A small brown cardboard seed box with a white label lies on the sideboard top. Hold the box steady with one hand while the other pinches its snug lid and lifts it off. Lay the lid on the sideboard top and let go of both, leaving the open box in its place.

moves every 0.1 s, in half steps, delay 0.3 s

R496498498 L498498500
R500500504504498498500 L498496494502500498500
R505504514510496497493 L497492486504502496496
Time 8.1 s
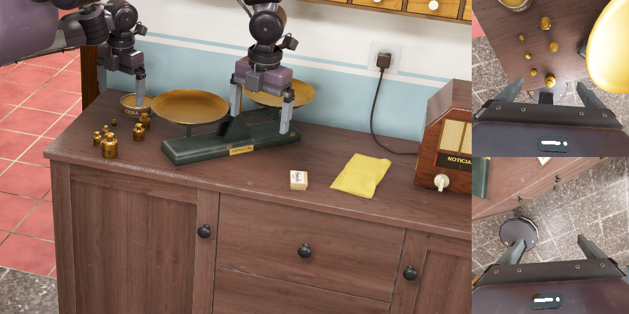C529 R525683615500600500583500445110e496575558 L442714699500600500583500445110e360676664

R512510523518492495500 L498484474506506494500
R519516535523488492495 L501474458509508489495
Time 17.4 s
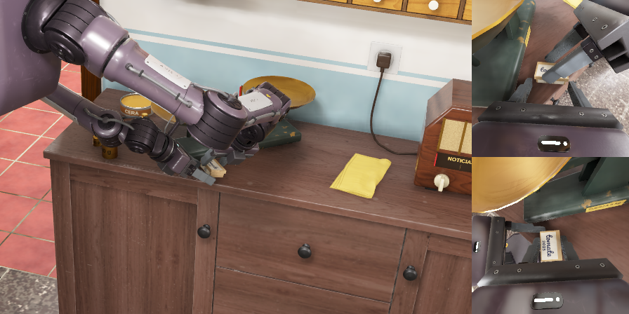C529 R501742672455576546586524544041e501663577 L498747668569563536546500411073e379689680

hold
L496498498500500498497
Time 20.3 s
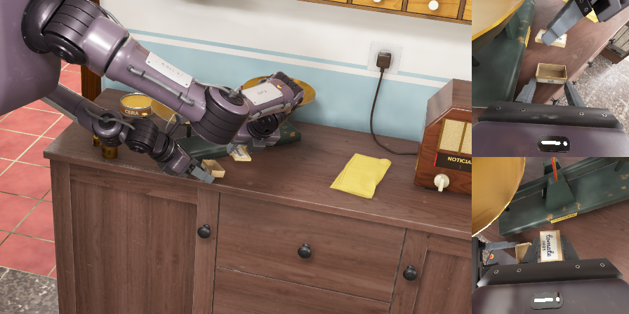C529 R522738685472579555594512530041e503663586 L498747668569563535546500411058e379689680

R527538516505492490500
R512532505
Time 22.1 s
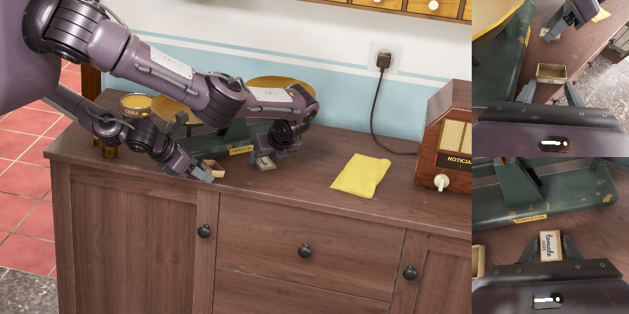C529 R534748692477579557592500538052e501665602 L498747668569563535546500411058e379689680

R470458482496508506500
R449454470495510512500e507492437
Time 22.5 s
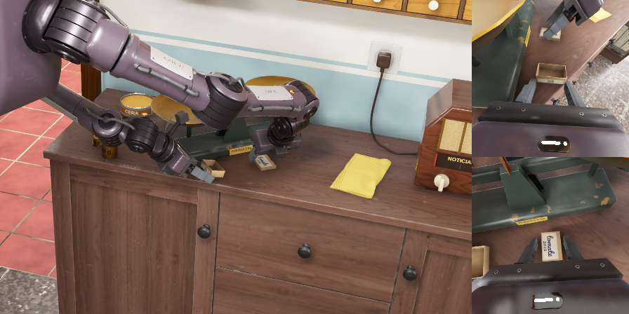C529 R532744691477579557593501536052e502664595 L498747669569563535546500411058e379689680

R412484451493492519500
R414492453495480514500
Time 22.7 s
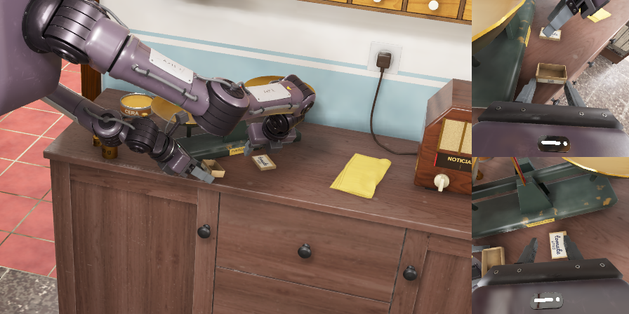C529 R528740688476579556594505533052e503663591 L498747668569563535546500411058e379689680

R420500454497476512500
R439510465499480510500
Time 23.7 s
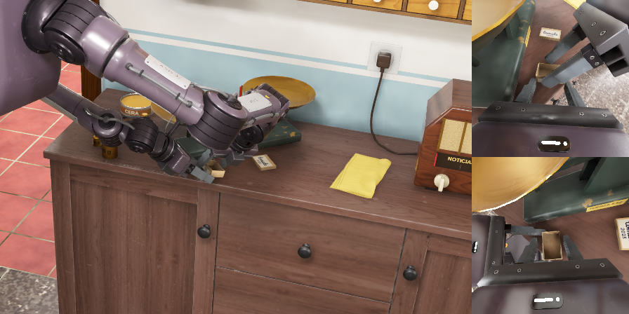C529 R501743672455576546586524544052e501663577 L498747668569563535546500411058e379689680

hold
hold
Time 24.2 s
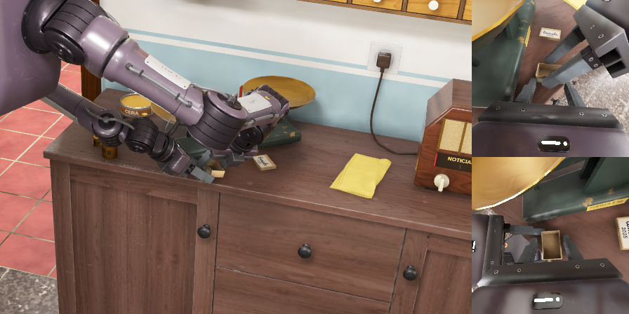C529 R501743672455576546586524544049e501663577 L498747668569563535546500411058e379689680

R498498498500500498497
hold
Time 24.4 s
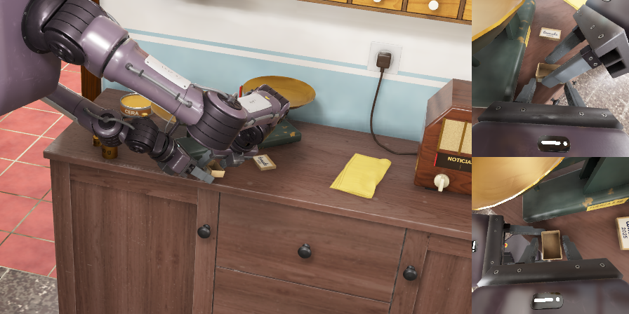C529 R501743672455576546586524544049e501663577 L498747668569563535546500411058e379689680

R498498498500500500497
hold
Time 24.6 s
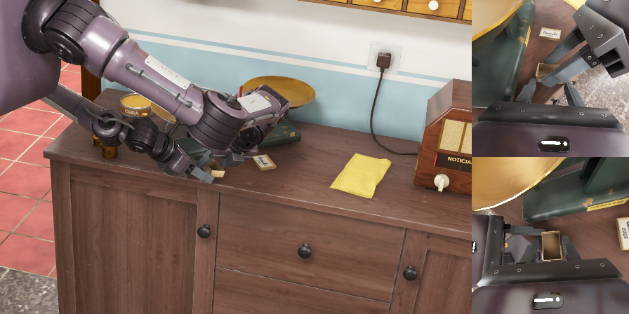C529 R501743672455576546586524544046e501663577 L498747668569563535546500411058e379689680

R496498500500500500497
hold
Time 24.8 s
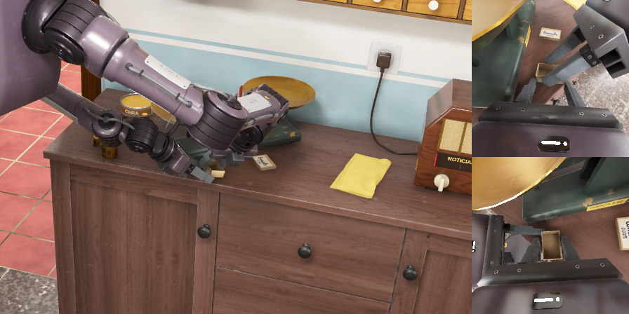C529 R501743672455577546587524544040e501663577 L498747668569563535546500411058e379689680

R496498498500500500497
hold
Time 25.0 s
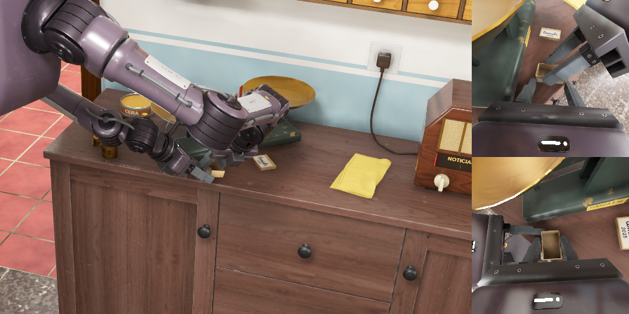C529 R501743672455577546587524544038e501663577 L498747668569563535546500411058e379689680

R496498498
hold
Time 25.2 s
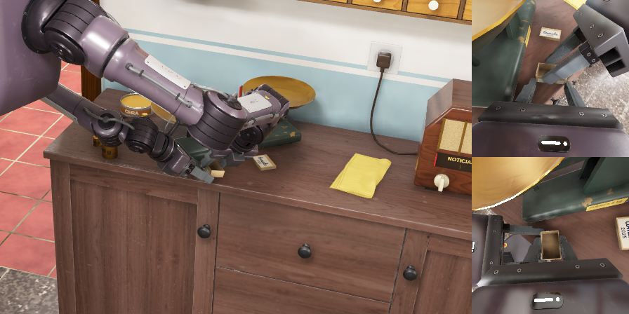C529 R501743672455577546587524544037e501663577 L498747668569563535546500411058e379689680

hold
L498498500502500498515
hold
L498498500500500500500
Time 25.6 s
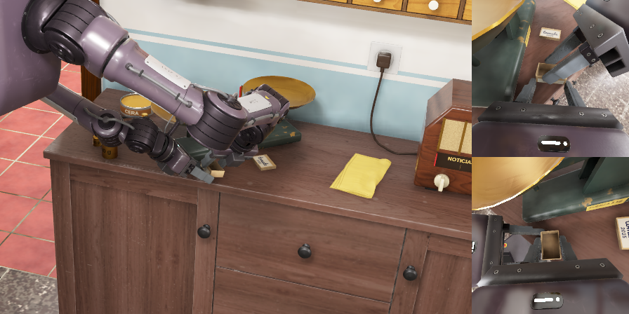C529 R501743672455577546587524544037e501663577 L498747668569563535546500411058e379689680

hold
hold
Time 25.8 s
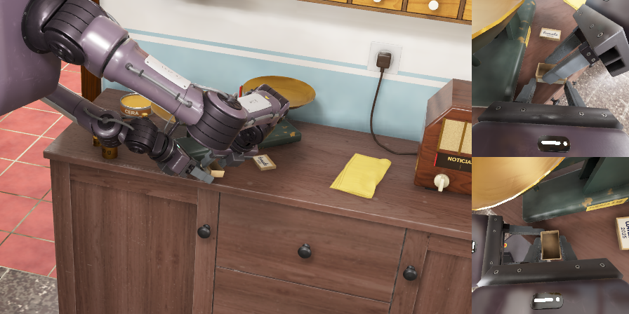C529 R501743672455577546587524544037e501663577 L498747668569563536546500411058e379689680

hold
L494496494
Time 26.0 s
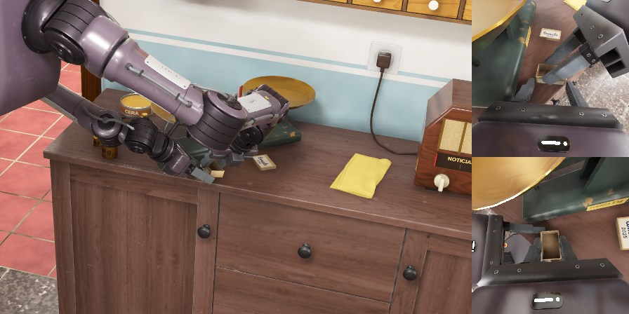C529 R501743672455577546586524544037e501663577 L498747669569563536546500411073e379689680

L485494489e498496506
R504496500 L470492478
R514496499502504498500 L453486464
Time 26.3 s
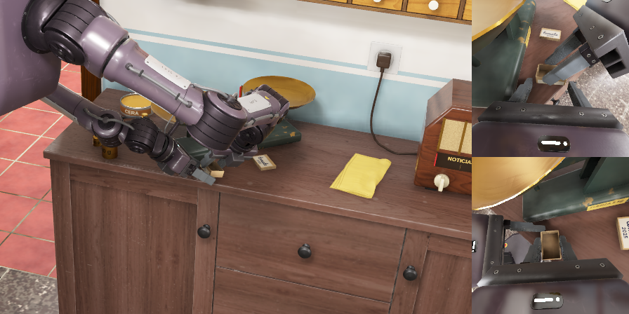C529 R501743672455577546586524544037e501663577 L498747668569563536546500411073e379689680

R532498497502510494500 L442482452
R554498496501516492500 L440482453
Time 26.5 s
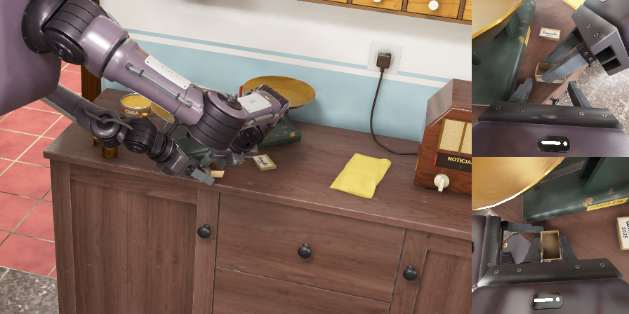C529 R501743672455577546586524544037e501663577 L496746667569563536546500411073e377689682

R572496494501522490500 L449486460
R584498493503524488500 L466490473
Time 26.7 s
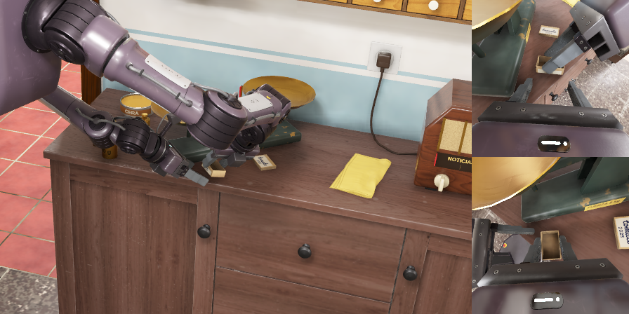C529 R502743672456576547587524543037e501663577 L492745664569563536546500411073e376689683

R590498495503526488500 L481494485
R590498495503526488500
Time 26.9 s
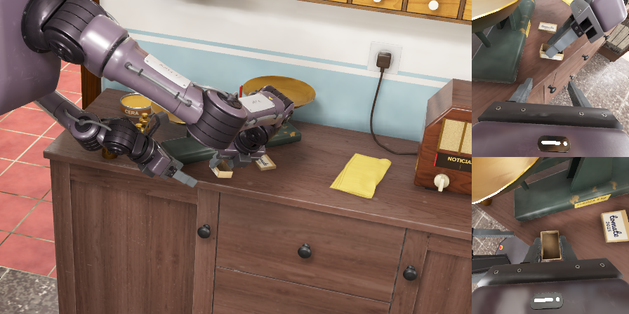C529 R510743672463578551591520536037e502662575 L484743657569563535546500411073e373689685

R588496495503526488500 L496498500
R588496493503526488500
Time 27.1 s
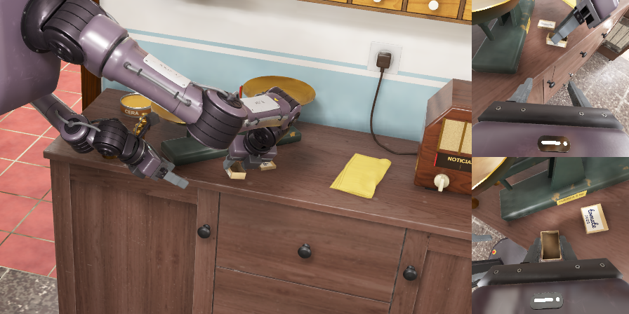C529 R520743671471579555595515528037e502661574 L481742655569563535546500411073e373689686

R588496493503526488500
R584496493501524488500
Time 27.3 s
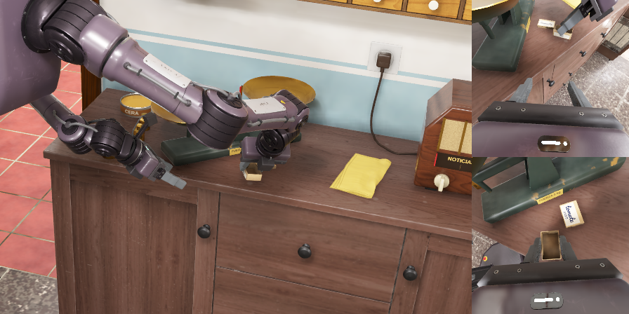C529 R530743671480579558598511518037e502661574 L481742654569563536546500411073e373689686

R568500495501520490500
R546508496502514494500
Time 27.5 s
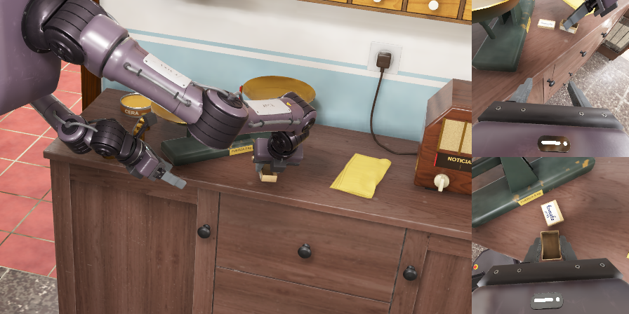C529 R541743670490579560599506509037e502661575 L481742655569563536546500411073e373689686

R524514496502508496500
R506514498
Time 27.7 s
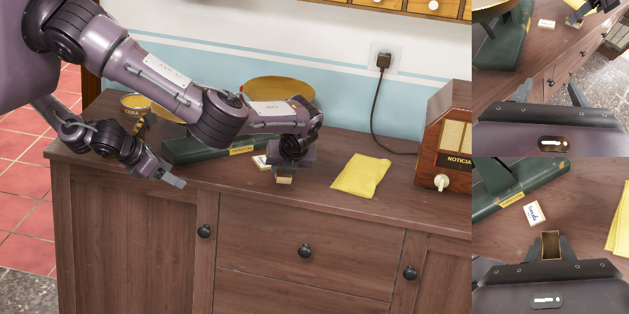C529 R550743669498579561600502500037e502661576 L481742655569563536546500411073e373689686

R496510498
R496504500
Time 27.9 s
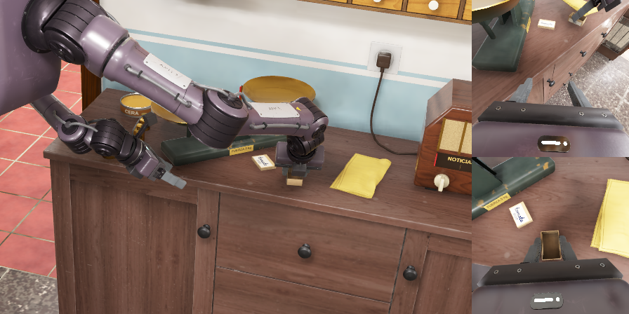C529 R554744669502579561600501495037e502662577 L481742655569563536546500411073e373689686

hold
hold
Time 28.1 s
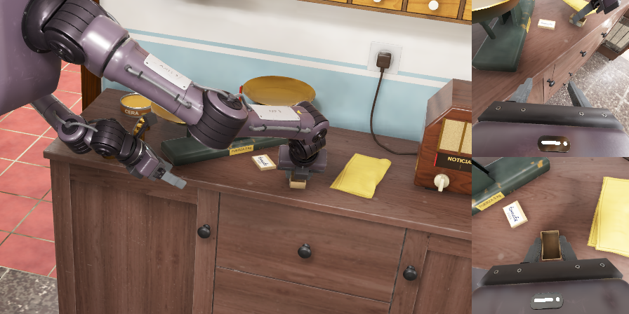C529 R555746669503579562600500495037e501663578 L481742655569563536546500411073e373689686

hold
hold
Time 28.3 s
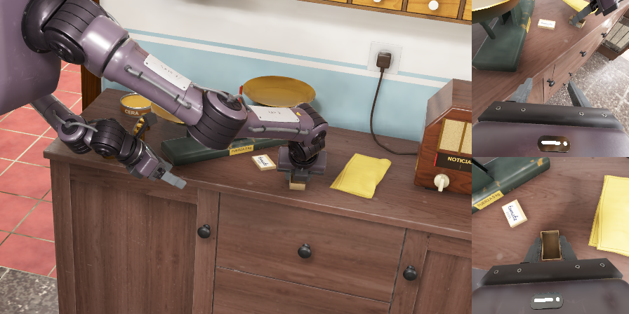C529 R555746669503579562600500495037e501663578 L481742655569563536546500411073e373689686

L498498498
L500496498
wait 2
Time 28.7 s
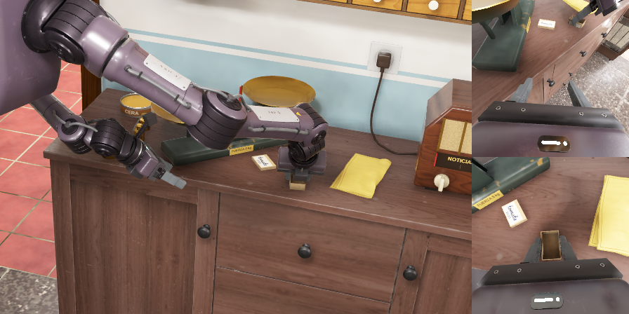C529 R555746669503579562600500495037e501663578 L481742655569563536546500411073e373689686

hold
R496498498500500500518
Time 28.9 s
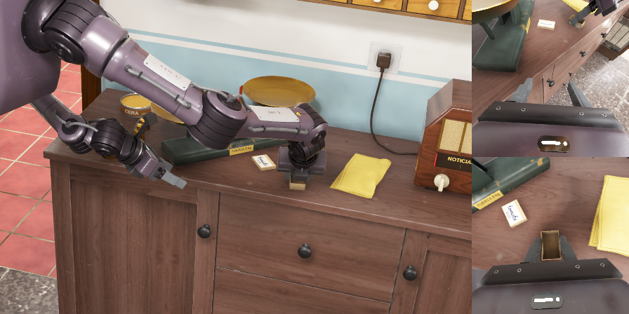C529 R555746669503579562600500495037e501663578 L481742654569563536546500411073e373689686

hold
hold
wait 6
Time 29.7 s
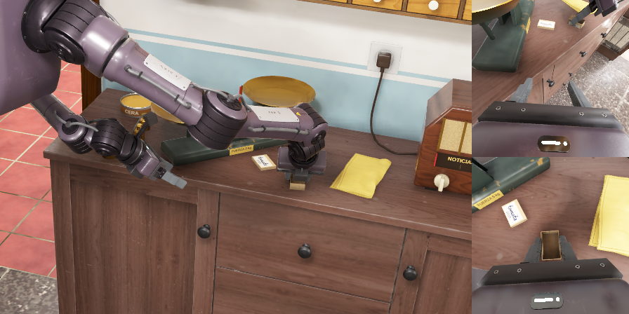C529 R555746669503579562600500495037e501663578 L481742654569563536546500411073e373689686

R498496500
R498492498
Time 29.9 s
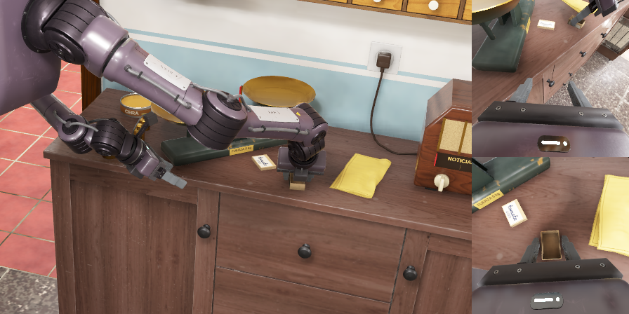C529 R555747669503579562600500495055e501663578 L481742654569563536546500411073e373689686

R498484496
R497468492502500500500
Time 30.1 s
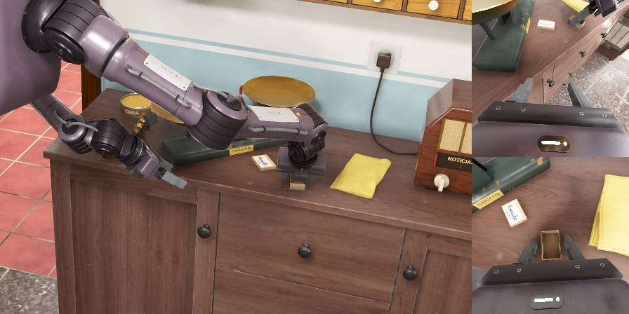C529 R555747669503579562600500495055e501663578 L481742654569563536546500411073e373689686

R495452488508500499500
R495442482514500499500
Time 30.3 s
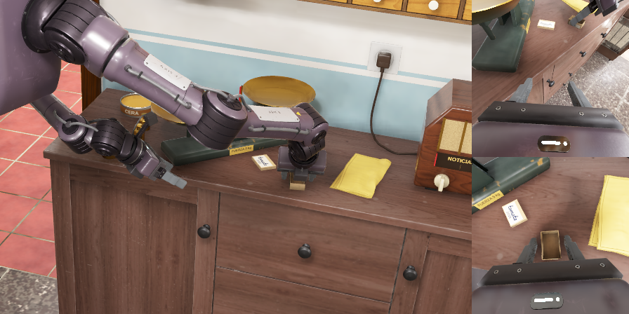C529 R555745669503579562600500495055e502663577 L481742654569563536546500411073e373689686

R496440478520500498500
R496448480522500498500
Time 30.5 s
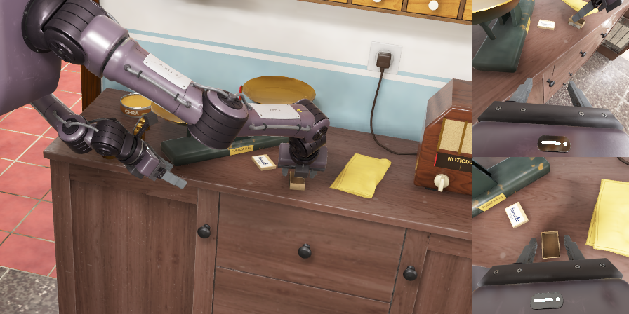C529 R555741668503577564600500495055e502660573 L481742655569563536546500411073e373689686

R495464488516500499500
R496480494508500499500
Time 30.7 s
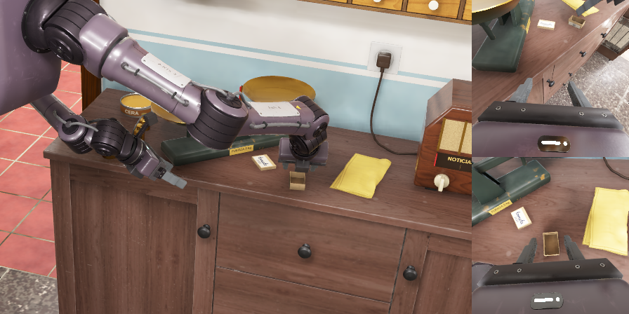C529 R555734665504572569600500495055e501657567 L481742654569563536546500411073e373689686

R498490498
hold
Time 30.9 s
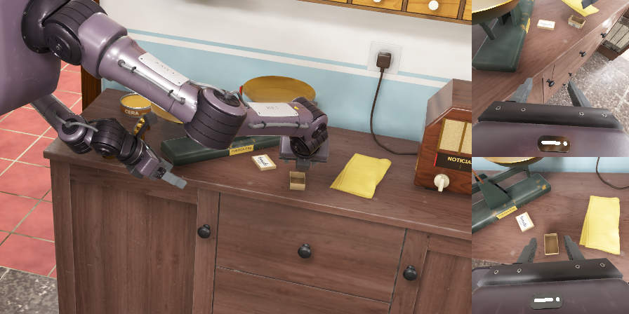C529 R554730664504568573600500495055e500655563 L481742654569563536546500411073e373689686

hold
R496498498
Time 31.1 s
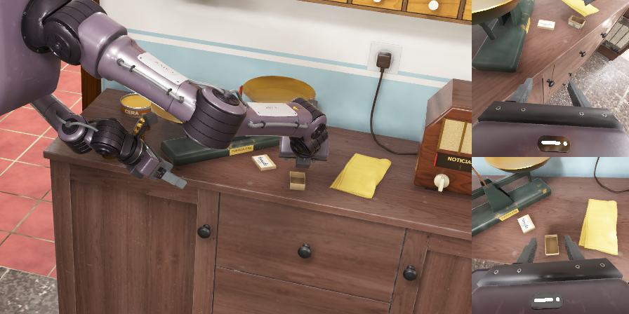C529 R554729664504567574600500495055e500654562 L481742654569563536546500411073e373689686

hold
hold
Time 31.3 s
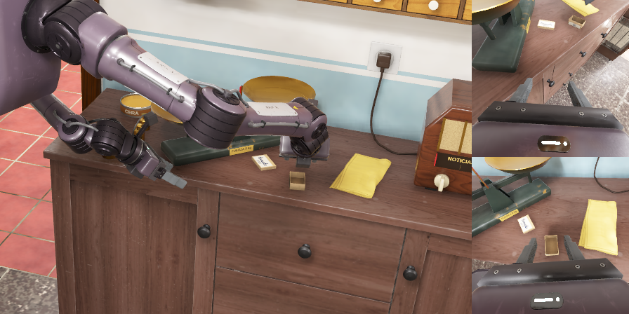C529 R554729664504567574600500495055e500654562 L481742655569563536546500411073e373689686

R496498498
hold
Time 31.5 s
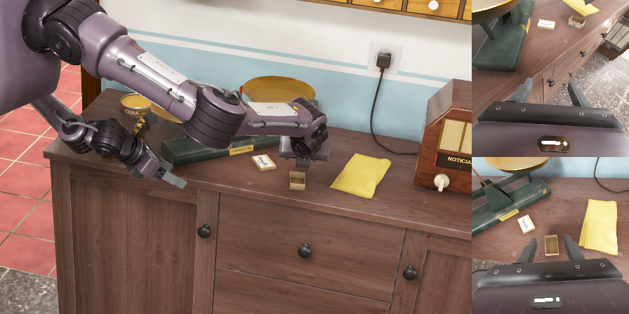C529 R554729664504567574600500495055e500654562 L481742654569563536546500411073e373689686

hold
hold
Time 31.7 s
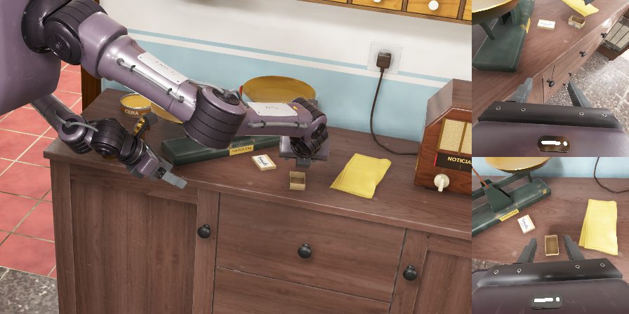C529 R554729664504567574600500495055e500654562 L481742654569563536546500411073e373689686

hold
hold
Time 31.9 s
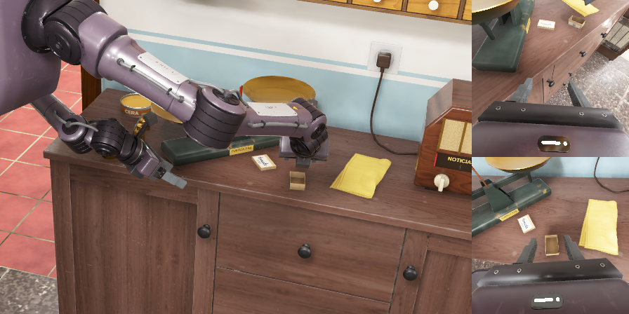C529 R554729664504567574600500495055e500654562 L481742654569563536546500411073e373689686

done
